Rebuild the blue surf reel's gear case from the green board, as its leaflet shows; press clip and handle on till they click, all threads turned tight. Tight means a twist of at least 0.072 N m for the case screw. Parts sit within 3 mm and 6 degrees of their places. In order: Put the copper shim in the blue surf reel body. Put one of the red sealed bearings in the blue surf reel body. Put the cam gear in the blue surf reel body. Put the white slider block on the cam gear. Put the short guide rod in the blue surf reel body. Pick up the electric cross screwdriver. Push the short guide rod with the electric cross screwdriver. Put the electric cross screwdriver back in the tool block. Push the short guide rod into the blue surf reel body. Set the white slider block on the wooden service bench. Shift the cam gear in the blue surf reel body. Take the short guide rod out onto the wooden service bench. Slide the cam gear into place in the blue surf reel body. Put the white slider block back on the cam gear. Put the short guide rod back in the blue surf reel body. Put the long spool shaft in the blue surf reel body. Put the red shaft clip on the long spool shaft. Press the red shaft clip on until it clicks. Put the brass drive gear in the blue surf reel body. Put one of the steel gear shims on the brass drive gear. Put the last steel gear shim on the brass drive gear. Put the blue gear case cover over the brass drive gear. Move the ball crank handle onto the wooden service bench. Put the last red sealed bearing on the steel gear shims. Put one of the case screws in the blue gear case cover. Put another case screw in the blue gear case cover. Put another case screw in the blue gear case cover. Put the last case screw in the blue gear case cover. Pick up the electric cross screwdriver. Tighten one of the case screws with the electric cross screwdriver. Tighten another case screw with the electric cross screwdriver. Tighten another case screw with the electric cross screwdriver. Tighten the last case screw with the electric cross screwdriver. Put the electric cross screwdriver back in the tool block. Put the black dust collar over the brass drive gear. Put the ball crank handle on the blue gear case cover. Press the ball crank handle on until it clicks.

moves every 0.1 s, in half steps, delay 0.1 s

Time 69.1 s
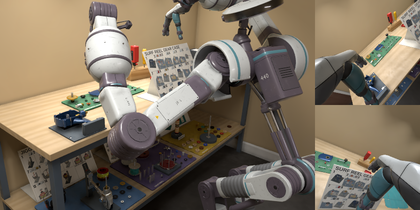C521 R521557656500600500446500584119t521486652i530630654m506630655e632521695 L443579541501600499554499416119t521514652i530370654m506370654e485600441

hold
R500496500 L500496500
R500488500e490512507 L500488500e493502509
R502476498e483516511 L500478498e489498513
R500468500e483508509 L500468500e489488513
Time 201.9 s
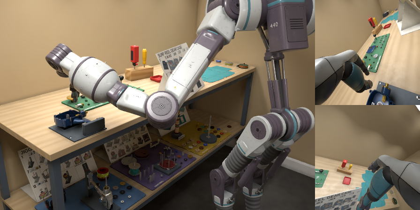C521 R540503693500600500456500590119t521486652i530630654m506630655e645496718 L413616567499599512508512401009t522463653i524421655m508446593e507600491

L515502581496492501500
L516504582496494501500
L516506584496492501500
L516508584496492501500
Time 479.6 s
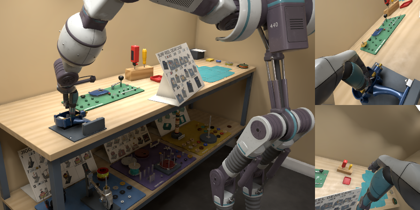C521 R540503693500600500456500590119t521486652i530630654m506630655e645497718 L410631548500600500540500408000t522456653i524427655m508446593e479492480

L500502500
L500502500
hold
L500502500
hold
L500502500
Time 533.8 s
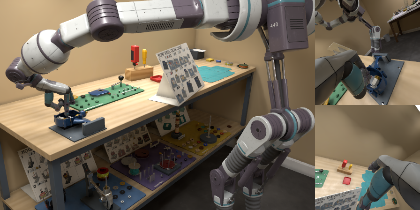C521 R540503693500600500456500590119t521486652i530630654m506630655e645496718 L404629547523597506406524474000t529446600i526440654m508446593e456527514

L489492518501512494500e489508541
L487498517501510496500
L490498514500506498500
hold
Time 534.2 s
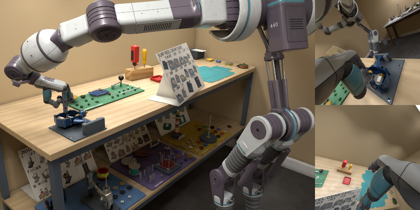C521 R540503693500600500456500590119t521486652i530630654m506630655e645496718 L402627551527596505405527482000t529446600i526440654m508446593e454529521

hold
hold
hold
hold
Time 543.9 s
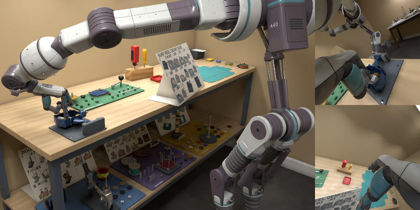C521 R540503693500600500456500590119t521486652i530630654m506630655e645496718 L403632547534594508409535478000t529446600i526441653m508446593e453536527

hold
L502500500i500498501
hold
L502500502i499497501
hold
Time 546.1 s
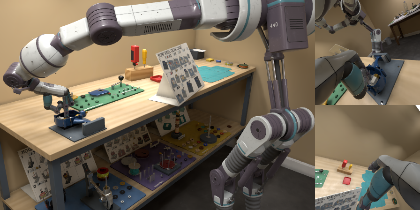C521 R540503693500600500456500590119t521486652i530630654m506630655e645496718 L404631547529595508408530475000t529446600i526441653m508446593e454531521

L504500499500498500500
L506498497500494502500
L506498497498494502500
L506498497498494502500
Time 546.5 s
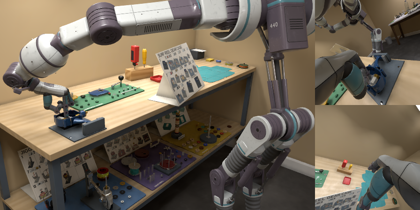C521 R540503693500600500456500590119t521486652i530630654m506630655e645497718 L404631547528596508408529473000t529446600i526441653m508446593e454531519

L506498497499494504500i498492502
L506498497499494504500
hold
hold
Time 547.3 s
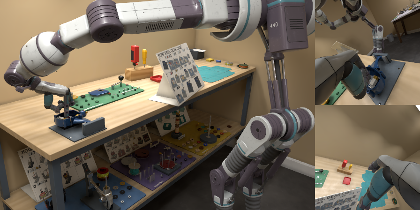C521 R540503693500600500456500590119t521486652i530630654m506630655e645497718 L404630546525597508409526468000t529446600i526441654m508446593e456528514

L504500499500496500500
L504500499500492502500
L504498497501490504500
L506498497499490504500
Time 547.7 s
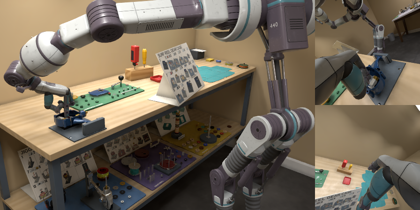C521 R540503693500600500456500590119t521486652i530630654m506630655e645497718 L405630546524597509409525466000t529446600i526441653m508446593e456527513

L506498497499490504500
L504498497498490502500
hold
hold
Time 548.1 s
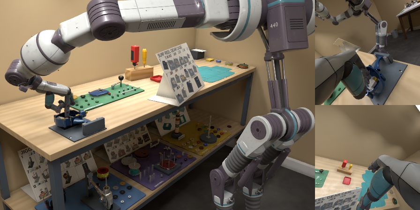C521 R540503693500600500456500590119t521486652i530630654m506630655e645497718 L405630545520597509412522459000t529446600i526440654m508446593e458525508

hold
hold
hold
L504500501499502504500
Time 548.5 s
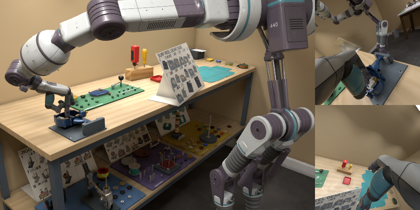C521 R540503693500600500456500590119t521486652i530630654m506630655e645497718 L405630545520597509412522458000t529446600i526439654m508446593e458525508

L504500501496504509500
L504498501496504511500i499494501
L505498503496504511500
L504500501496506509500
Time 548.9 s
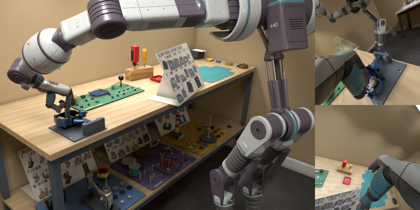C521 R540503693500600500456500590119t521486652i530630654m506630655e645496718 L405630545514599506410516460000t529446600i526439654m508446593e460522504

L504500501496504509500
hold
L502498502
L500500502500502500500
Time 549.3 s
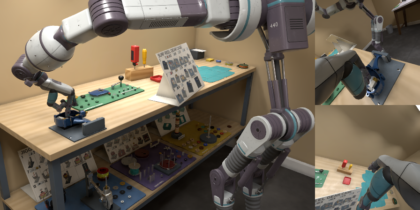C521 R540503693500600500456500590119t521486652i530630654m506630655e645497718 L406630545509599504408510462000t529446600i526440654m508446593e461521501

hold
Li499493501
hold
Li499492502
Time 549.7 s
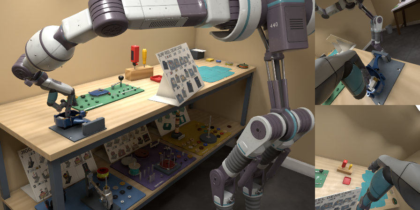C521 R540503693500600500456500590119t521486652i530630654m506630655e645497718 L406630545509600503408510463000t529446600i526440654m508446593e461521501

hold
hold
L502500500500498500500i498492502
L502500500500498502500i498491502
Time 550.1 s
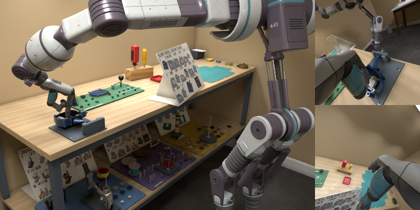C521 R540503693500600500456500590119t521486652i530630654m506630655e645496718 L406630545509600503408510462000t529446600i526440654m508446593e461521501

L504498501499498504500
L504498501
Le506502489
L502500500500498500500
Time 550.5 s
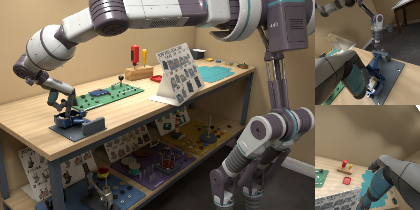C521 R540503693500600500456500590119t521486652i530630654m506630655e645496718 L406629545507600503408508461000t529446600i526440654m508446593e462521499

hold
Li498490502
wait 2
L502500500498498502500i498490502
L504500499499494504500
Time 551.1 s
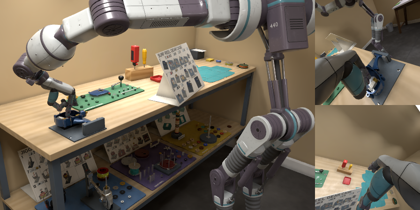C521 R540503693500600500456500590119t521486652i530630654m506630655e645497718 L406629545507600503409507460000t529446600i526439654m508446593e462520499

L506500499497492507500i498490502e512498475
L506500497497492507500
L504502497499492506500
L504500499499492504500i498489502
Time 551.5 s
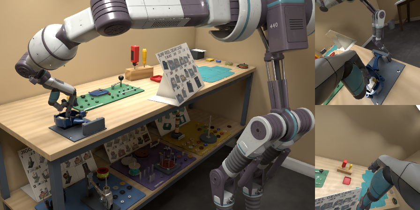C521 R540504693500600500456500590119t521486652i530630654m506630655e645497718 L406629544502600501410503456000t529446600i526439654m508446593e464520495

L504500499
hold
L502502502500500500500
hold
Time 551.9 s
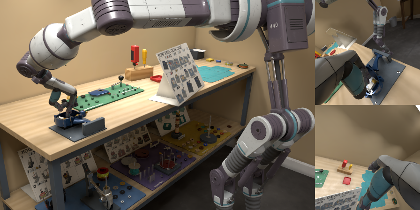C521 R540503693500600500456500590119t521486652i530630654m506630655e645497718 L406629544500600500412500453000t529446600i525439654m508446593e465519493

hold
L504500499500496500500
L504500499498494500500
L504500497498492502500
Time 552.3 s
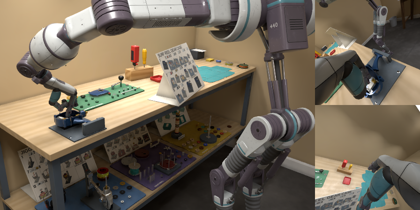C521 R540503693500600500456500590119t521486652i530630654m506630655e645497718 L407629544500600500412500452000t529446600i526439654m508446593e466519493

L504500499500492502500
L504498497500492500500
L504498497500492500500
hold
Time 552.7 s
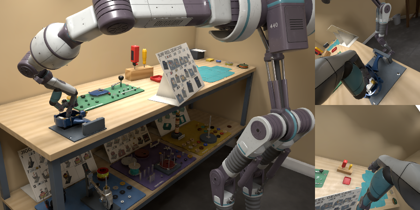C521 R540503693500600500456500590119t521486652i530630654m506630655e645497718 L407629543499600499415499447000t529446600i525438654m508446593e467518491

hold
hold
hold
hold
L504500501498496502500
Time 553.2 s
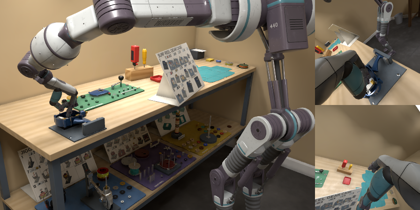C521 R540503693500600500456500590119t521486652i530630654m506630655e645497718 L407629543499600499416498445000t529446600i525438654m508446593e467518490

L504500499498494502500i498491502
L506498499498492502500
L506498499498492502500
L506498499498492502500i499492501
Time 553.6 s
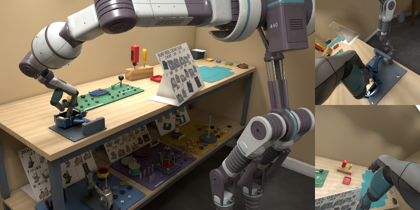C521 R540503693500600500456500590119t521486652i530630654m506630655e645497718 L408628542497600497419496441000t529446600i525438654m508446593e468517488

L504500499498492502500
hold
L502500502
hold
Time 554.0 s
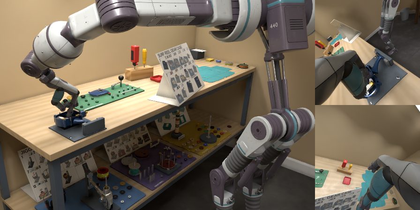C521 R540503693500600500456500590119t521486652i530630654m506630655e645497718 L408628542496600496422494438000t529446600i525438654m508446593e470516486

hold
hold
L502500502498496502500e506502491
L504498501497494505500e511502484
L506496501495494507500
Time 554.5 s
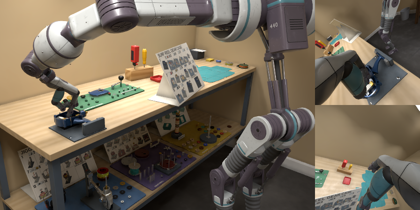C521 R540503693500600500456500590119t521486652i530630654m506630655e645497718 L408628542495600496422493437000t529446600i525438654m508446593e470516485

L508498498495494505500
L506496501495492505500
L504498501497492505500
L502500502498496502500
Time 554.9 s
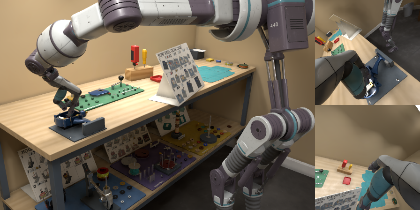C521 R540503693500600500456500590119t521486652i530630654m506630655e645496718 L409627542491599492426488434000t529446600i525438654m508446593e473515482

L502500500i498492501
hold
hold
hold
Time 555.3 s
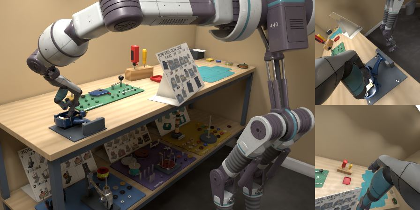C521 R540503693500600500456500590119t521486652i530630654m506630655e645496718 L410627542490599491427486433000t529446600i525438654m508446593e473514481

L502500502496498503500
L505498503495496507500
L507496505493494507500
L507496503493494507500
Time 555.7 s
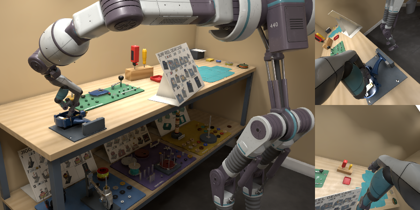C521 R540503693500600500456500590119t521486652i530630654m506630655e645496718 L410627542488599489429483432000t529446600i525438654m508446593e474514480

L507496503493494507500
L505496503495496505500
L502500502496498503500
hold
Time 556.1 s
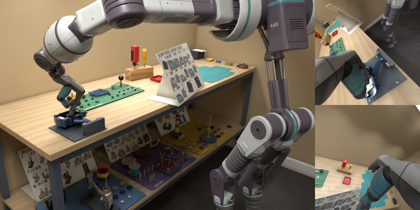C521 R540503693500600500456500590119t521486652i530630654m506630655e645496718 L411626543484597483432477430000t529446600i525438654m508446593e476512479

hold
hold
hold
L503498504498498502500
